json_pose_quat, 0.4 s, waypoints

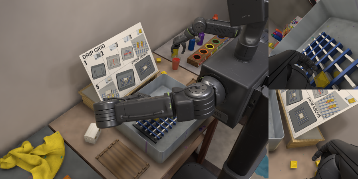R 497 -289 181, -1 0 -100, 78 63 -1, 29, tips 13 11 105, 13 68 105, 5 37 63, -8 33 56, -18 33 50. L 342 73 51, 2 -1 -100, 0 100 -1, 35, tips 12 -15 105, 20 -63 105, 5 -63 106, -8 -34 49, -18 -33 44. Base. Camera -168 754 1060, 50 -51 -70, -71 -70 0
{"right": {"position": [0.497, -0.289, 0.181], "rotation": [0.002, -0.431, -0.902, 0.003], "gripper": 0.029, "thumb": [0.013, 0.011, 0.105], "index": [0.013, 0.068, 0.105], "middle": [0.005, 0.037, 0.063], "ring": [-0.008, 0.033, 0.056], "little": [-0.018, 0.033, 0.050]}, "left": {"position": [0.342, 0.073, 0.051], "rotation": [0.009, 0.000, 1.000, -0.004], "gripper": 0.035, "thumb": [0.012, -0.015, 0.105], "index": [0.020, -0.063, 0.105], "middle": [0.005, -0.063, 0.106], "ring": [-0.008, -0.034, 0.049], "little": [-0.018, -0.033, 0.044]}, "base": [0.000, 0.000, 0.000]}

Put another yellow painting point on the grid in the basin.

{"right": {"position": [0.536, -0.253, 0.156], "rotation": [-0.002, -0.604, -0.797, -0.003], "little": [-0.018, 0.033, 0.049]}, "left": {"position": [0.348, 0.132, 0.132], "rotation": [0.006, -0.068, 0.998, -0.006], "gripper": 0.044, "thumb": [0.012, -0.011, 0.105], "index": [0.020, -0.067, 0.105], "middle": [0.005, -0.067, 0.106], "ring": [-0.008, -0.034, 0.055], "little": [-0.017, -0.033, 0.048]}}
